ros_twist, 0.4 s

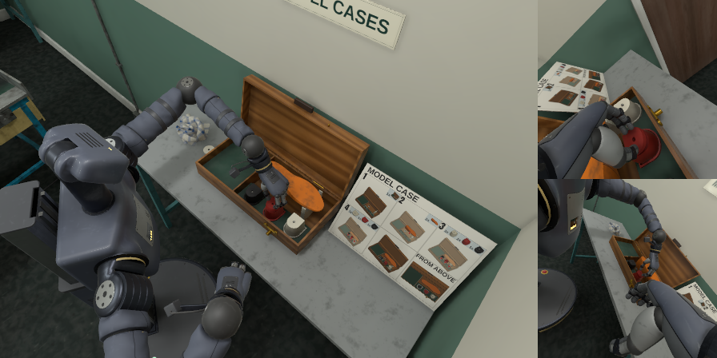R 310 -280 271, 0 0 -100, 34 94 0, 76, tips 15 1 125, 21 92 126, 4 93 126, -12 93 122, -27 92 108. L 526 37 117, 0 0 -100, -49 87 0, 24, tips 15 -26 125, 24 -66 125, 6 -65 125, -10 -40 66, -21 -39 60. Base. Camera 321 -561 1122, 18 56 -81, 95 -30 0

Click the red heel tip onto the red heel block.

right_twist: {linear: {x: 0.000, y: 0.000, z: 0.000}, angular: {x: 0.00, y: 0.00, z: 0.00}}
right_gripper: {position: 0.076}
right_thumb: {thumb_x: 0.000, thumb_y: 0.000, thumb_z: 0.000}
right_index: {index_x: 0.000, index_y: 0.000, index_z: 0.000}
right_middle: {middle_x: 0.000, middle_y: 0.000, middle_z: 0.000}
right_ring: {ring_x: 0.000, ring_y: 0.000, ring_z: 0.000}
right_little: {little_x: 0.000, little_y: 0.000, little_z: 0.000}
left_twist: {linear: {x: 0.000, y: 0.000, z: -0.003}, angular: {x: 0.00, y: 0.00, z: 0.00}}
left_gripper: {position: 0.015}
left_thumb: {thumb_x: 0.002, thumb_y: -0.022, thumb_z: -0.004}
left_index: {index_x: -0.001, index_y: 0.011, index_z: -0.001}
left_middle: {middle_x: 0.000, middle_y: 0.006, middle_z: -0.004}
left_ring: {ring_x: 0.000, ring_y: -0.001, ring_z: -0.003}
left_little: {little_x: 0.000, little_y: -0.001, little_z: -0.003}
cmd_vel: {linear: {x: 0.000, y: 0.000}, angular: {z: 0.000}}
